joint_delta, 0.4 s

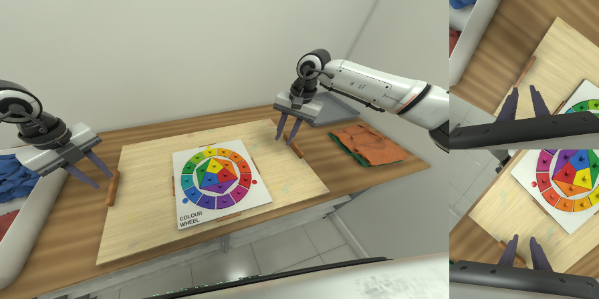R joints 85 47 -81 85 -94 95 -97, 523 -290 125, 0 0 -100, 72 69 0, 32. L joints 95 65 -95 107 -88 89 -88, 435 325 124, 0 0 -100, 76 -65 0, 32. Torso joints 354. Base. Camera 148 -11 521, 66 -9 -74, -14 -99 0

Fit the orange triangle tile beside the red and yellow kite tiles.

done
